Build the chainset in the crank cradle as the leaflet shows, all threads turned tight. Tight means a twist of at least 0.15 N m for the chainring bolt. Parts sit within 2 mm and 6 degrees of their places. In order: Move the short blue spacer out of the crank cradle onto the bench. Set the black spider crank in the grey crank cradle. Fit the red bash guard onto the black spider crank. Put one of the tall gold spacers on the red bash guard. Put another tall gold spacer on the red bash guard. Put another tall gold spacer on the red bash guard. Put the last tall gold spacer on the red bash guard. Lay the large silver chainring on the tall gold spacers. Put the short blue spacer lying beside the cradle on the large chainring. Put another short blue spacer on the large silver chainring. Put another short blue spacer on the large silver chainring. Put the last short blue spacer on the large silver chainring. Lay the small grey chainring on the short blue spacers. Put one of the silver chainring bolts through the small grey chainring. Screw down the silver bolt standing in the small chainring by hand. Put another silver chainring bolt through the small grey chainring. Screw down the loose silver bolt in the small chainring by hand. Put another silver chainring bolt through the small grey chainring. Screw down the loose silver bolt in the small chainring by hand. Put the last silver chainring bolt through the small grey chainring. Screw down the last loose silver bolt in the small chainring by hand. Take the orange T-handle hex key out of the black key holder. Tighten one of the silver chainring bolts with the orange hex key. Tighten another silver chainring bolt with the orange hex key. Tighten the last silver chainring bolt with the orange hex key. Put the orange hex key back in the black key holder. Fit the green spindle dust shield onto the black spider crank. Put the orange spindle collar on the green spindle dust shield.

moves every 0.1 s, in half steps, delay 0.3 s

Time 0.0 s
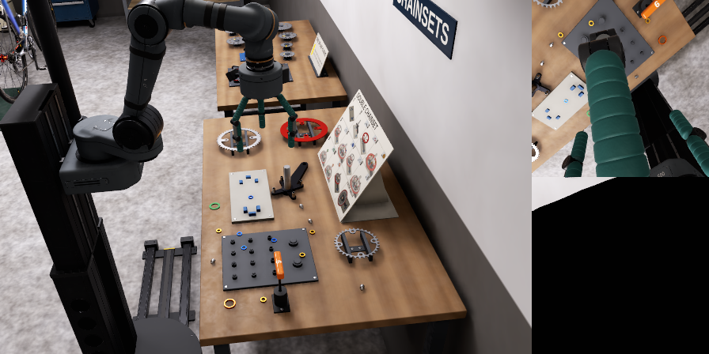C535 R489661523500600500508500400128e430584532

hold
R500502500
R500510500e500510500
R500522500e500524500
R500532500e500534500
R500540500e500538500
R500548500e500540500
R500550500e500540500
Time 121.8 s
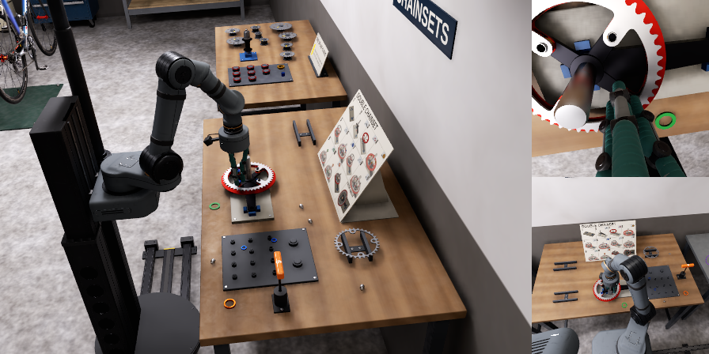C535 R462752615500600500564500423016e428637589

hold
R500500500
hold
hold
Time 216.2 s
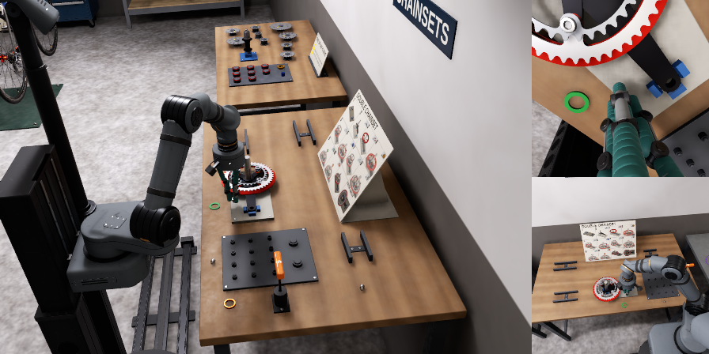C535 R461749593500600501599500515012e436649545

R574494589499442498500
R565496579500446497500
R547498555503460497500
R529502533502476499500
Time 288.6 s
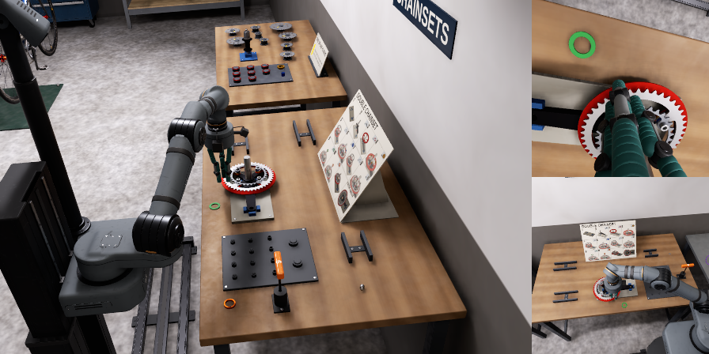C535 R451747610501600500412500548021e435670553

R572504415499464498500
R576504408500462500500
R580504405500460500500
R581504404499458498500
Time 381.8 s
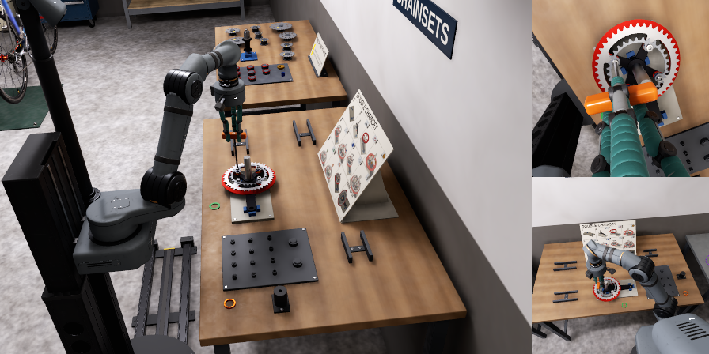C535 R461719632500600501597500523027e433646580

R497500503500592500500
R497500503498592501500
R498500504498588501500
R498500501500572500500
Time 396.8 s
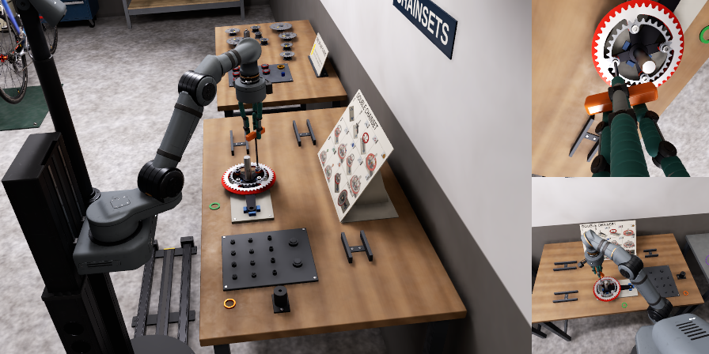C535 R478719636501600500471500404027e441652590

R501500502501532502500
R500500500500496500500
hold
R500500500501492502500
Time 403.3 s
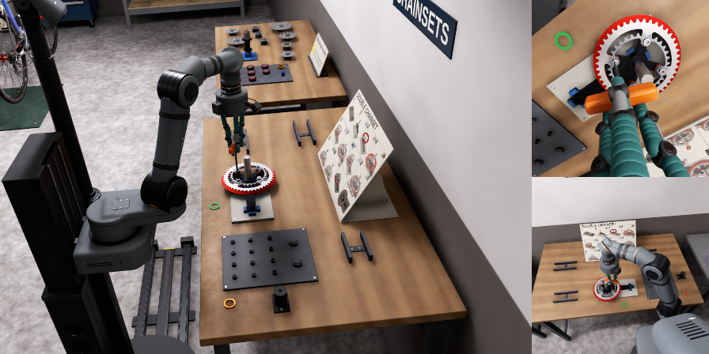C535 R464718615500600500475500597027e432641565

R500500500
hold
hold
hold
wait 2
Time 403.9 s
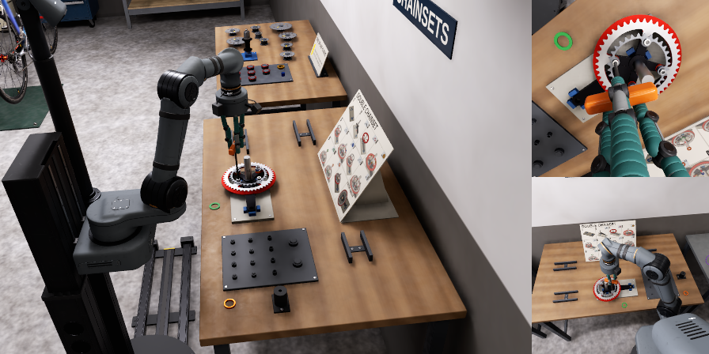C535 R464718615500600500475500597027e432641565

R499500498498540501500
R497500497498578501500
R496500495498590501500
R496500495498592501500
R496500495500592503500
R495500497500592503500
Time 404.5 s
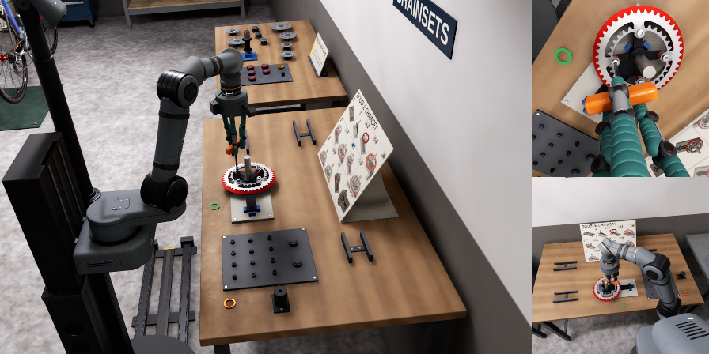C535 R463718614500600500521500598027e431640565

R493500498498592501500
R494500500498592501500
R494500500500592503500
R494500500500592503500
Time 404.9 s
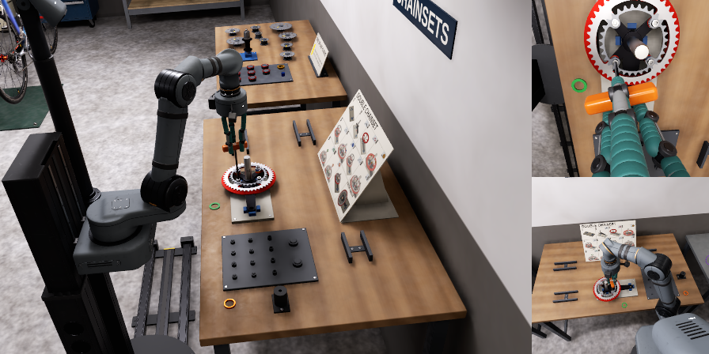C535 R462718614500600500584500554027e430639564

R496500501500592503500
R494500502500592503500
R494500502500592503500
R495500504500592503500
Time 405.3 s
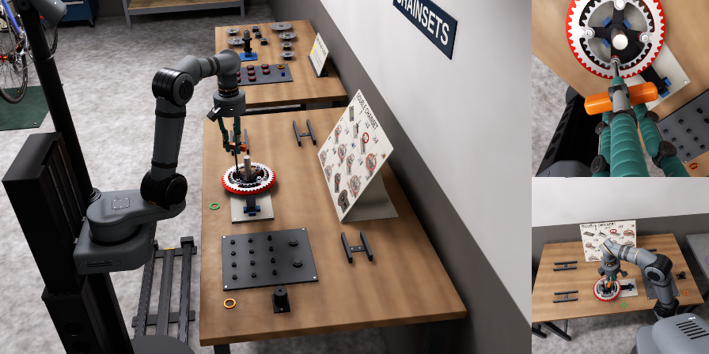C535 R462718614500600500599500486027e429639565

R497500503500592503500
R497500503501592502500
R497500503501592502500
R498500504498590501500
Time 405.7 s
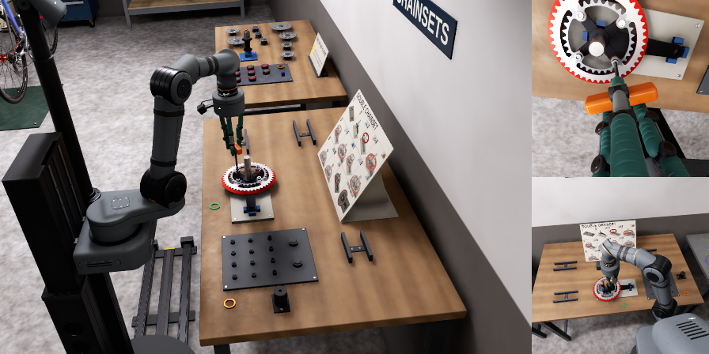C535 R461718615500600500573500431027e427638566

R500500506498590501500
R501500504500592503500
R500500503501592502500
R500500503500590500500
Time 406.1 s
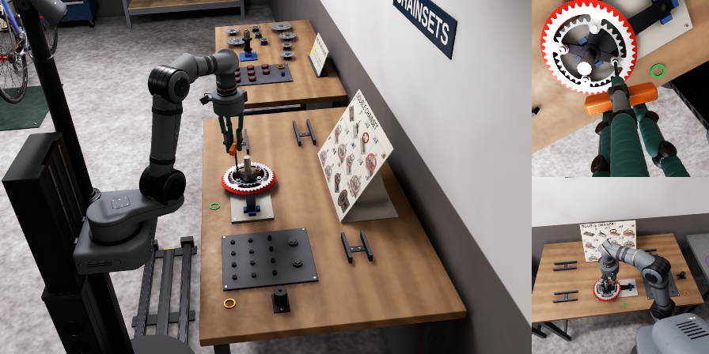C535 R461718616501600500512500401027e426638568

R500500503498574501500
R501500502500554503500
R500500500501540502500
R500500500500534500500
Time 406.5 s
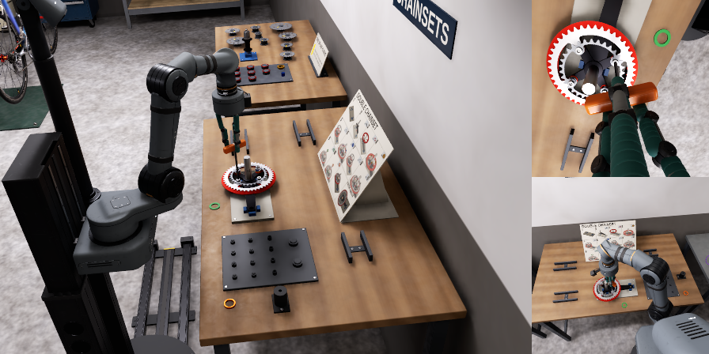C535 R461718616501600500445500416027e424638570

R501500502498532501500
R501500502500532503500e507502499
R500500500501530502500
R500500500501530502500
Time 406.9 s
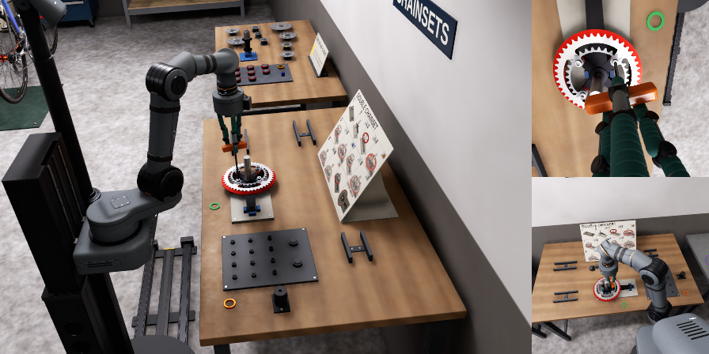C535 R462719617501600499425500434027e424638571

R500500500500530500500
R500500500498530501500
R500500500498532501500
R502500499501532502500
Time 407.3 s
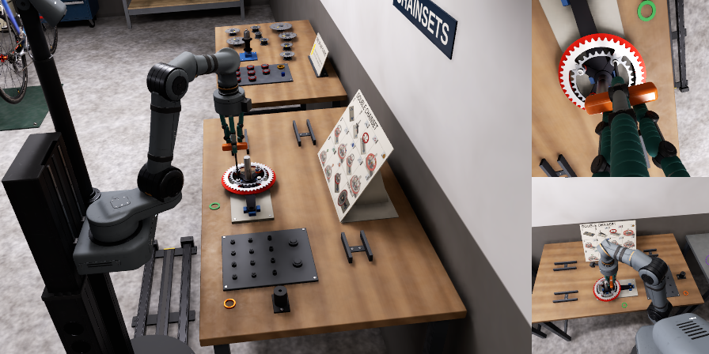C535 R462719616501600500413501451027e424638571

R500500500501530502500
R500500500498530501500
R500500500498530501500
R500500500500530500500
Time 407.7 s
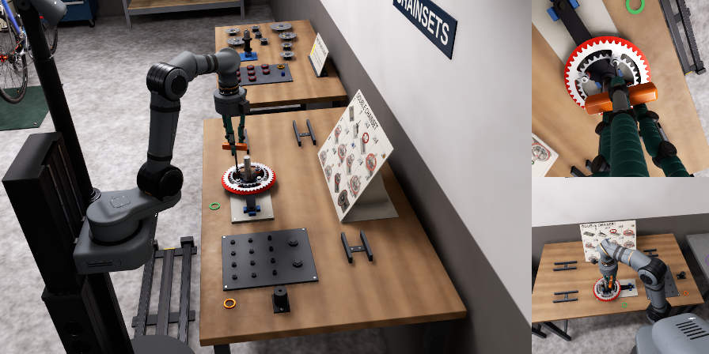C535 R462719616501600500403501476027e424638571

R502500499500532500500
R502500499501532502500
R502500499498530501500
R500500500498530501500
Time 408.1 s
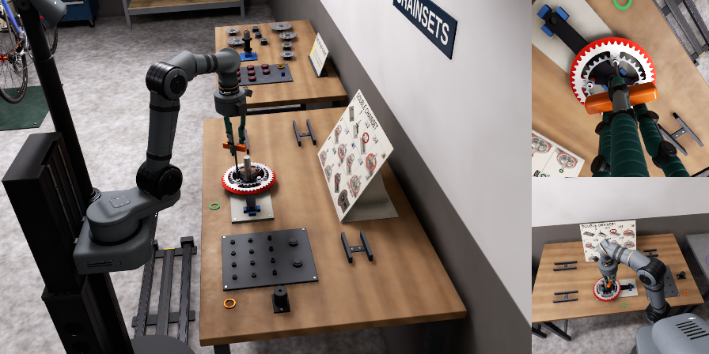C535 R463719616501600499400501497027e424638572

R500500500500532500500
R499500498500532500500
R500500497500534500500
R502500499498538501500
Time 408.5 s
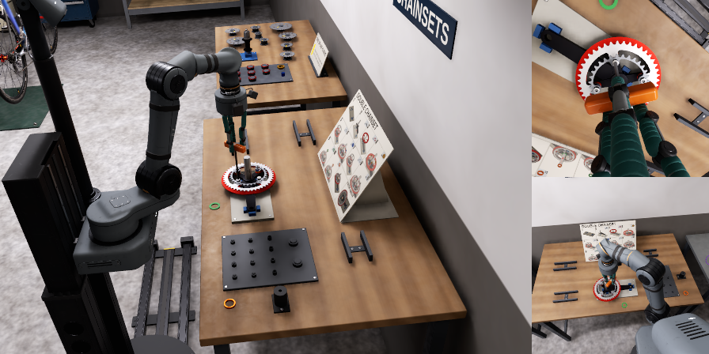C535 R463719616501600499402501521027e423638573

R502500499500542503500
R500500497500542500500
R499500498500540500500
R499500498498540501500
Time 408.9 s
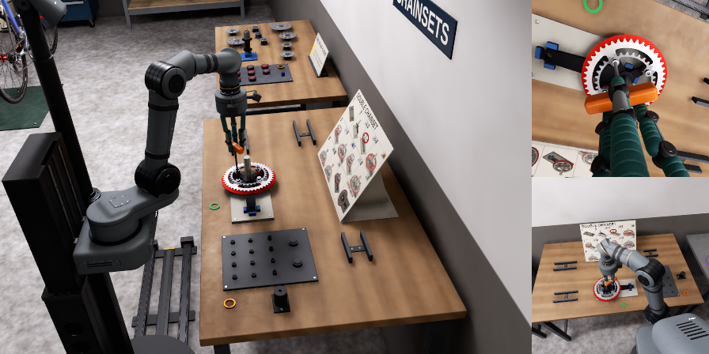C535 R463719616500600499412500548027e423638573

R502500499498542501500
R500500497498538501500
R499500498501524502500
hold
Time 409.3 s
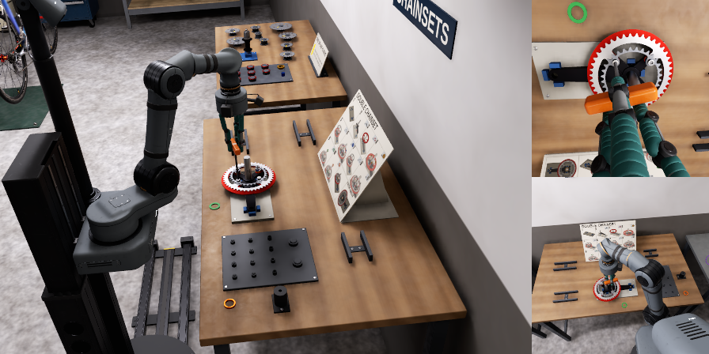C535 R464719616500600499432501573027e422637574

hold
hold
hold
R500500500498498501500
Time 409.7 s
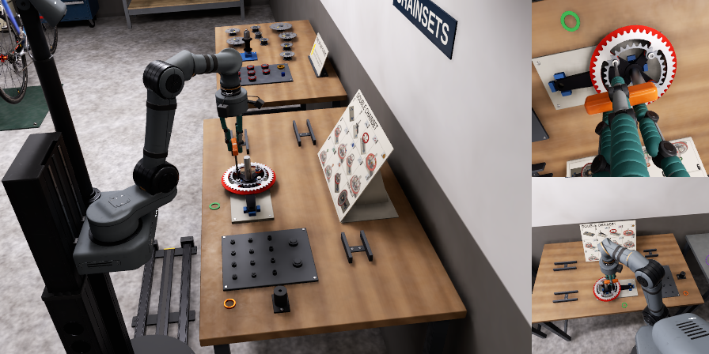C535 R464719615500600499440501580027e421637574

R500500500498492501500
R500498500500488500500
R499496498501492502500
R499492498
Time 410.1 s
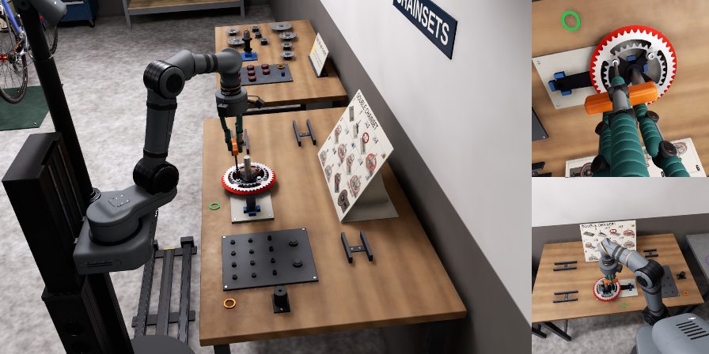C535 R464719616500600499437501577027e422638575

R500490500500500500500
R498490501
hold
R500498500
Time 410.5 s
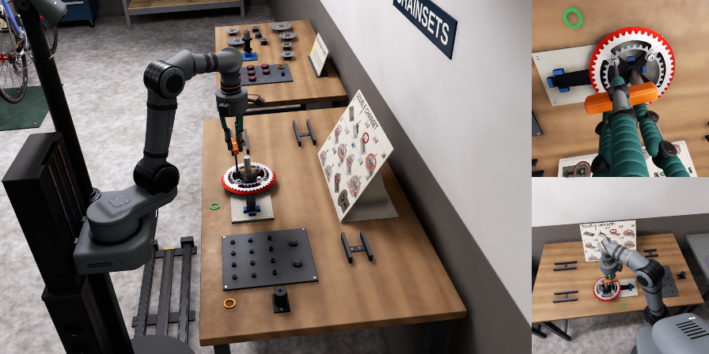C535 R464717615500600499435501576027e422637574

hold
hold
R500494500500492500500
R502490499500480500500
R502492499500462500500
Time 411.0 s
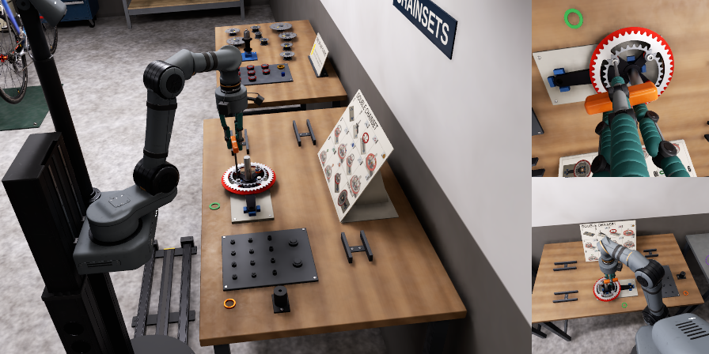C535 R463716615500600499434501576027e422637574

R499496498500444500500
R499498498500432500500
R499498498500426500500
R500498500500424500500
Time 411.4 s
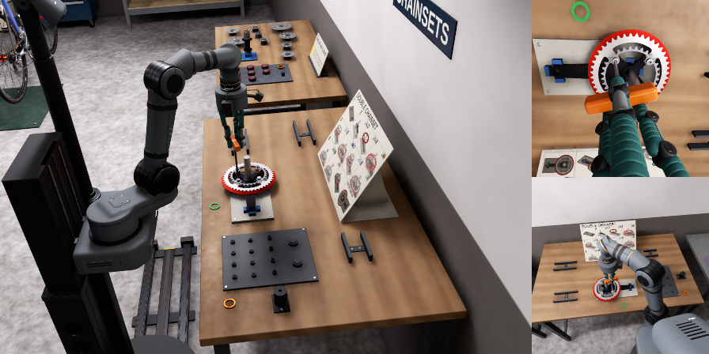C535 R463715615500600499413501549027e422637573

R502498499501424502500
R500498500501424502500
R500498500502424499500
R499498498502424499500
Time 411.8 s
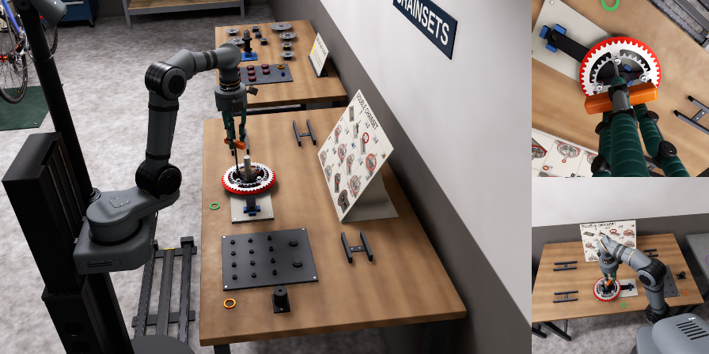C535 R464714615500600499400500494027e424637572

R499498498500424500500
R502500499500424500500
R500500500500424500500
R500498500500422500500
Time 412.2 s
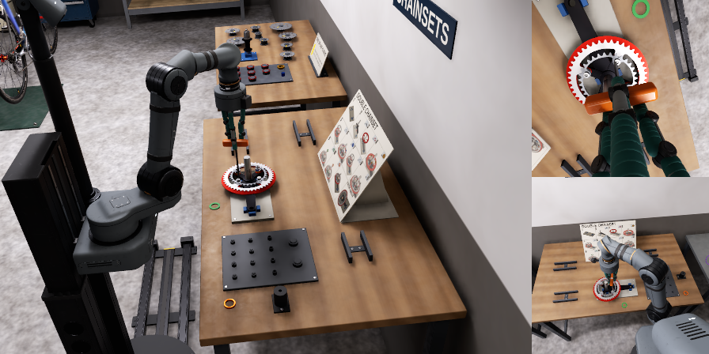C535 R463714615501600500420500439027e425637570

R499498498500422500500
R499498498500424503500
R500498500500424503500
R502500499500424500500
